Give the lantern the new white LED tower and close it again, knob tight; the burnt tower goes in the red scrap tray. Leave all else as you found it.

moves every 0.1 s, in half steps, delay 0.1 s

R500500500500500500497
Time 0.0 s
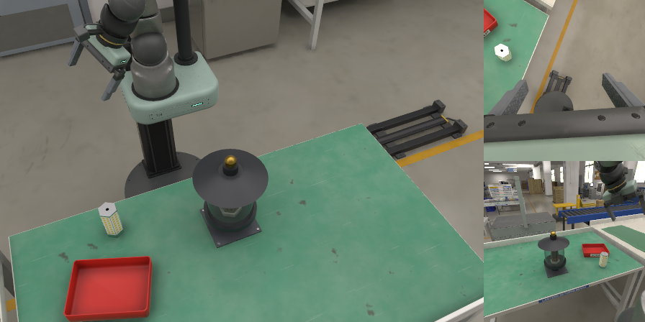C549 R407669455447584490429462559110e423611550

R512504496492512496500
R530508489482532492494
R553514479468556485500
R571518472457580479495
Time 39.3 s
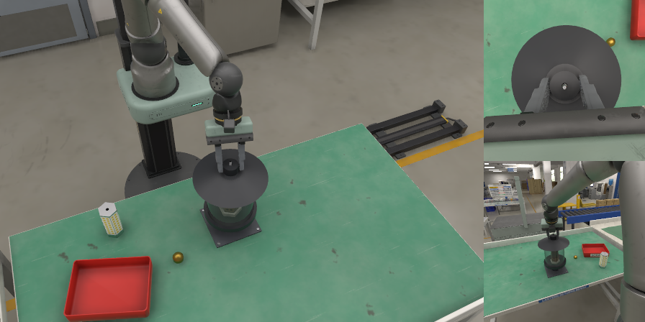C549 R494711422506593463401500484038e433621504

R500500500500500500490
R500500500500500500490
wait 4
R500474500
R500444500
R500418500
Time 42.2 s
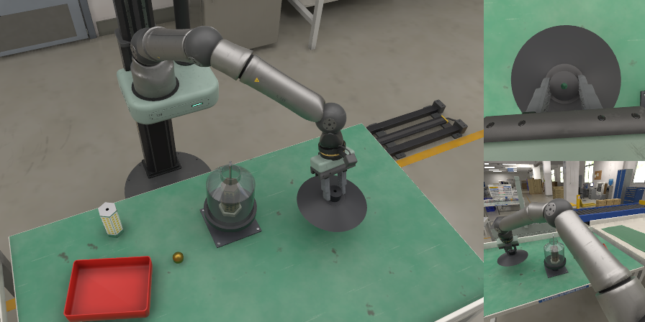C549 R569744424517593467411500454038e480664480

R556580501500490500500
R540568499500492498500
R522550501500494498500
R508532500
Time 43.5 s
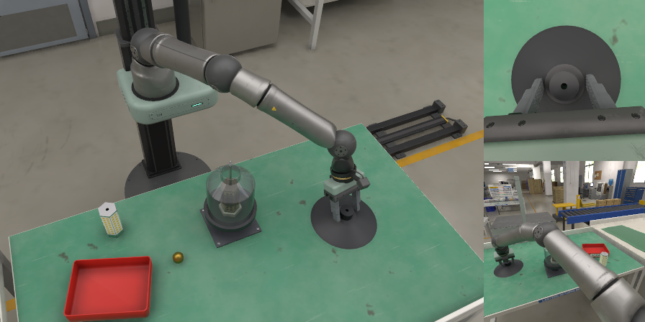C549 R578762424520593468415500448062e489680479

R490466512
R472446513500504500505
R446436515502508500500
R428432514502510502500e438414500
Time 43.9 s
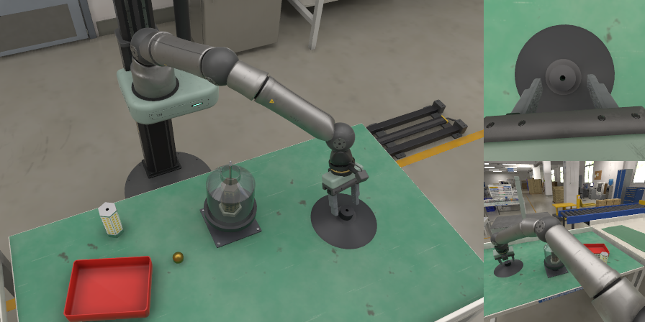C549 R575756426519593467414500449067e485672480

R420434514502512502500
R418438514502512502505
R416438516502510500500
R416440518504510500503
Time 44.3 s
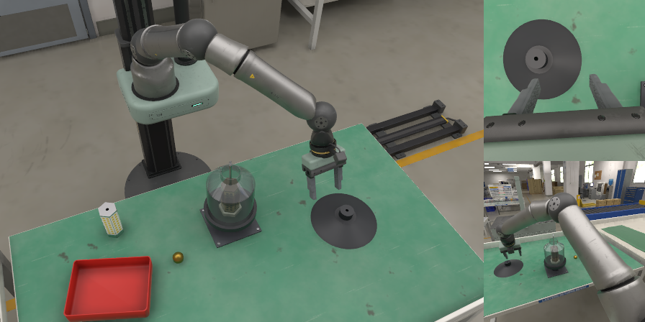C549 R558741429516593467410500457072e471653481

R415440520504512502500
R417440522502512502500
R417440522502512502500
R415440520504510502505
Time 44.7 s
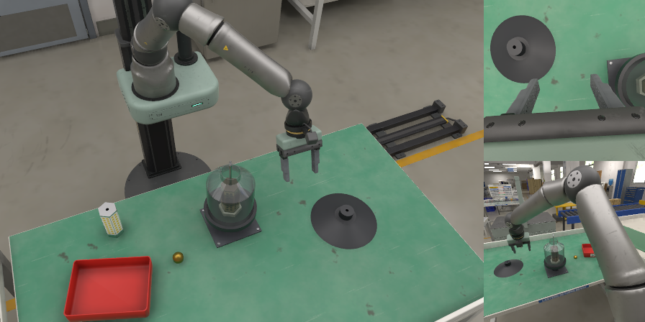C549 R537726434513593467406501465075e453633491

R414442518504510502500
R412444514504512502500
R410446506502512502500
R408454490502510500500
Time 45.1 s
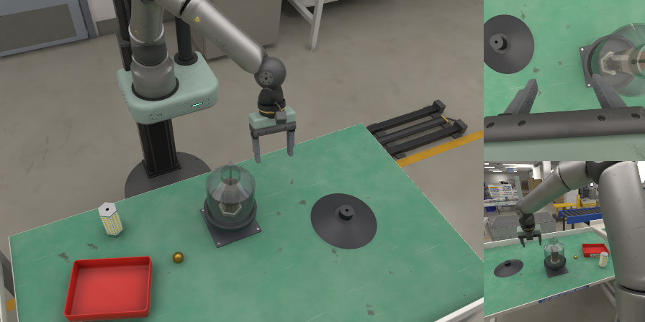C549 R520715438509594468404500473080e443625500

R407466474502510500500
R417486456504512502500
R431508444504510502500
R453528447502508502500
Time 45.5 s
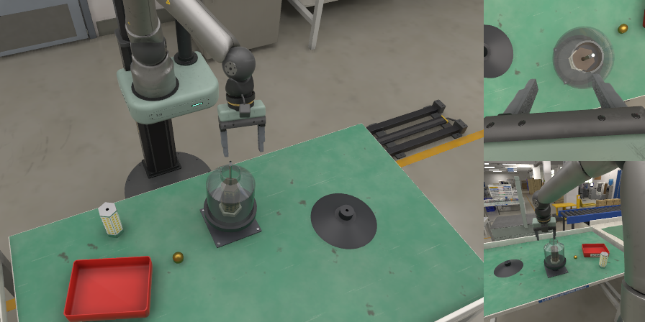C549 R500707432506595468402500481080e433620507

R479542463
R497544478500502500500
R500536486
R502522492
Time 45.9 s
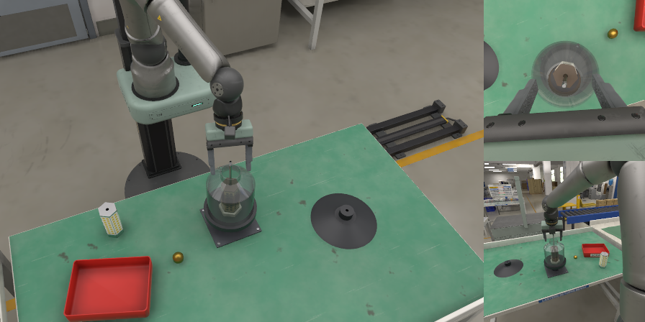C549 R494715423505595469401500485080e432623500

R502508498
hold
R498500500500500500460
R500500500500500500460
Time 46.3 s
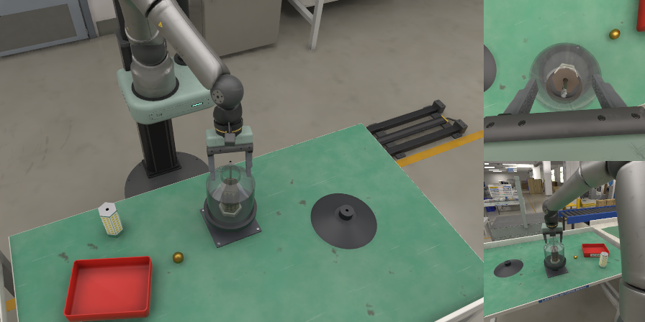C549 R494718422505595469401500485080e433624498

R500500500500500500460
R500500500500500500490
R500500500500500500490
R500500500500500500490
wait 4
R500474500
R500446500
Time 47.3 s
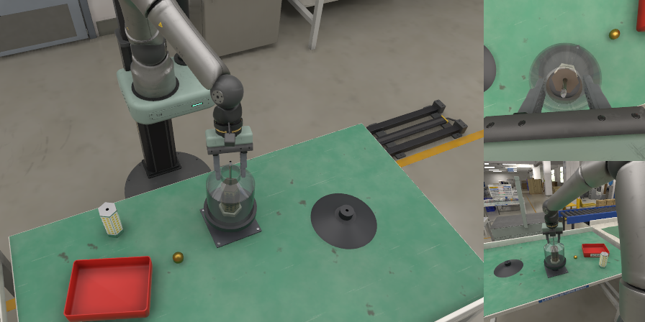C549 R494718422505595469401500485053e433624498

R500418502
R500402500
R500396500
R502394500
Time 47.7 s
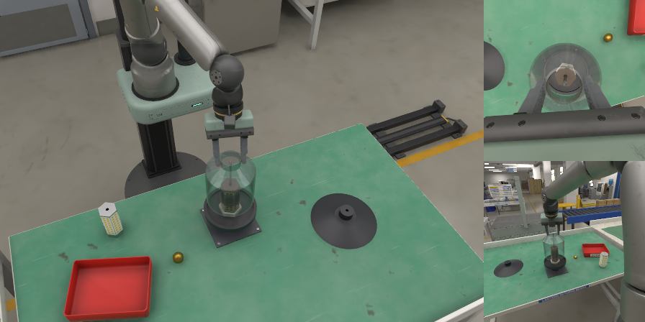C549 R494702422505595470401500485053e431621504

R500394500
R500396500
R500398498
R502406500
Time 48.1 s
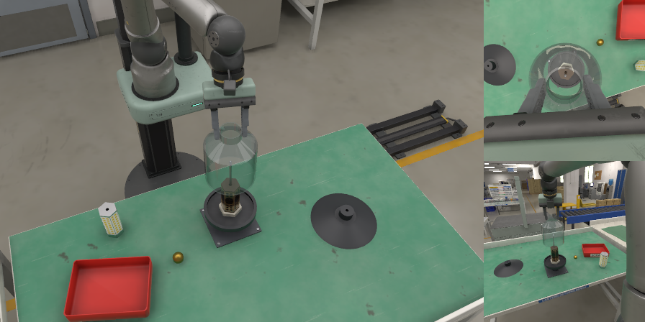C549 R494678423505595470401500485053e431619508

R516428510498498500500
R533450525498494500500
R555474541500490500500
R571494556500488500500
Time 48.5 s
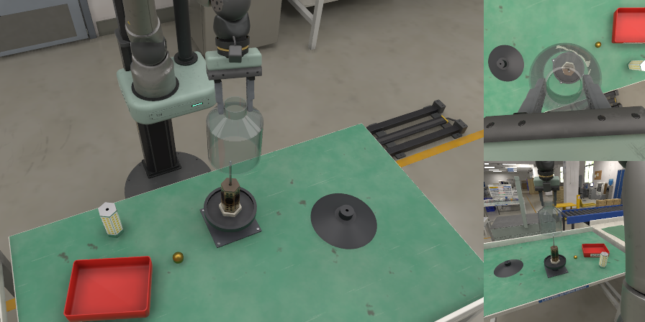C549 R498662425505595469402500482053e434619509

R575522556500488500500
R567548552500488500500
R553572541500488500500e506502498
R543584535500488500500
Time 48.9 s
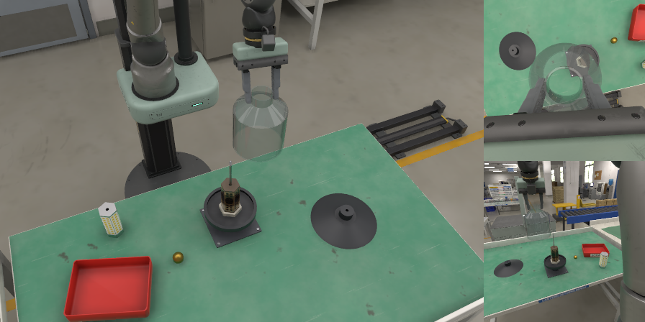C549 R514668438508595470404499472053e438619511

R539590531500486498500
R541590531502486498500
R539588531500488500500
R539590531500488500500
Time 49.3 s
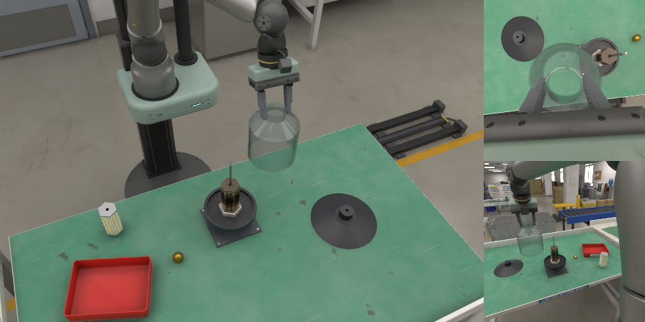C549 R523686445512595471407500464053e439620509

R541590535500486500500
R543588533500486500500
R543586533500488500500
R541586533502488500500
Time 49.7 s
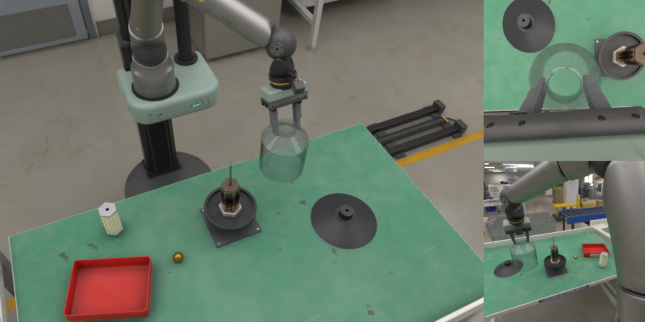C549 R533709453515595472411500454053e447624502

R541586533502488500500
R537582531500488500500
R527566523500490500500
R514548512500494500500
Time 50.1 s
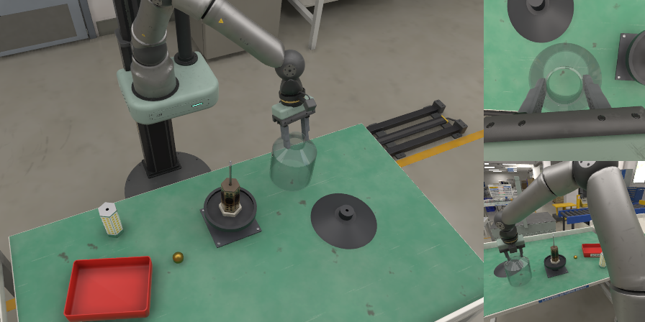C549 R541726459517595474415500447053e454629497

R506532504
R502520502
R500508500
hold
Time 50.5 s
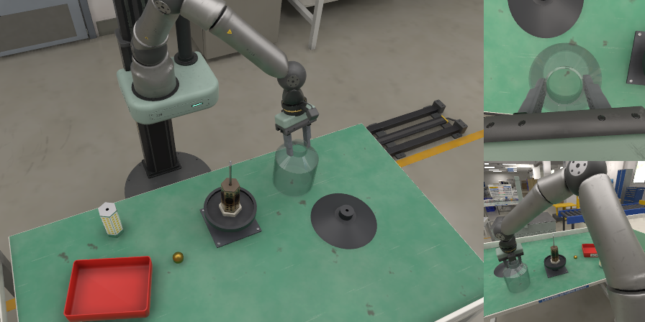C549 R543734461517595474417500444053e457632495

hold
R500502500500500500523
hold
hold
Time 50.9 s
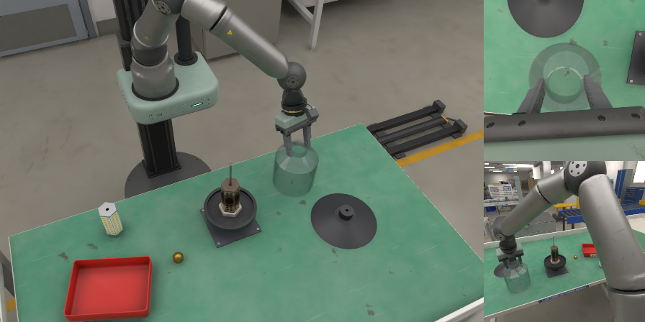C549 R543735461517595474417500444071e458632495

hold
R496486504
R492464508
R476454499498502500500
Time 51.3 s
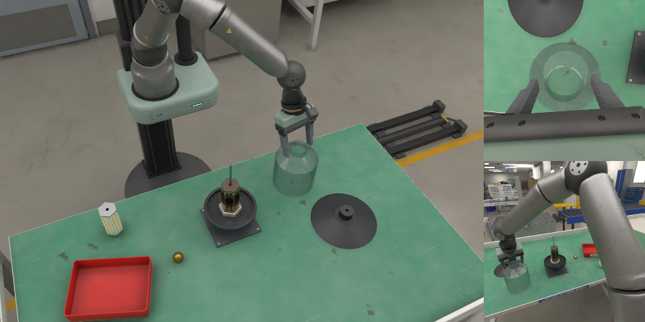C549 R543732461517595474417500444076e457632496

R453458479496506498497
R433466462496508496500
R419476452494508498500
R413484446494508498500
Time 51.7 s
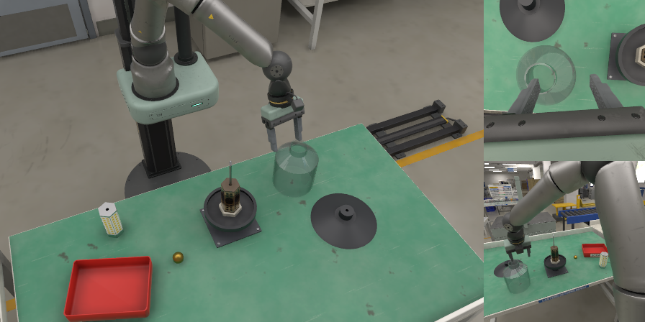C549 R531724455518594470415500448073e448625501

R409488444494508496500
R409492444494508496500
R409494446494508498500
R411496444494508498500
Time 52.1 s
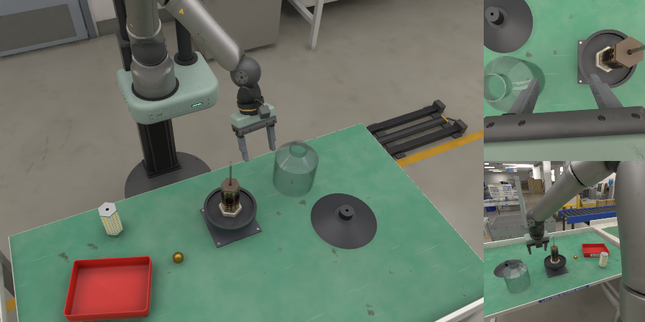C549 R508721441519591464411500454073e435620507

R413502440494508498500
R432516438494508498500
R457534445494506498500
R483548454496504498500
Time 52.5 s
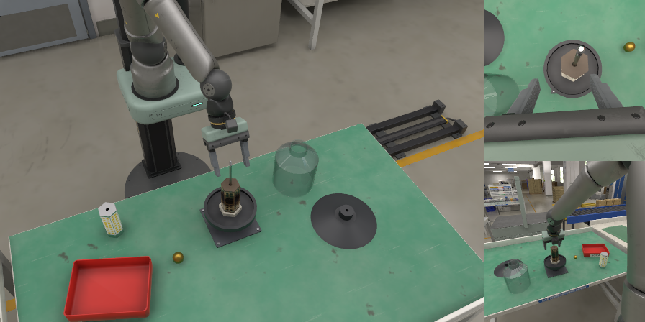C549 R494723430518590460409500459073e430620507

R501552466
R509546476
R508532484
R504520492
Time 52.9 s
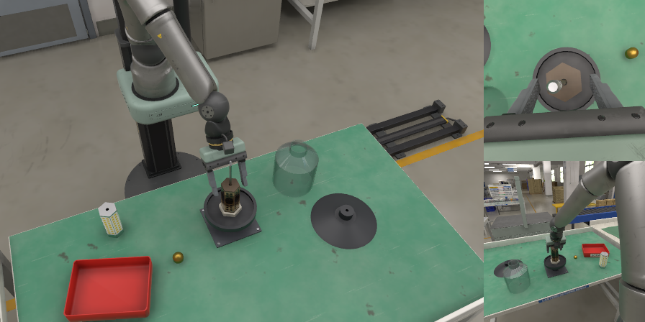C549 R494734423519589458409500460073e433625498

hold
hold
hold
R500500500500500500460
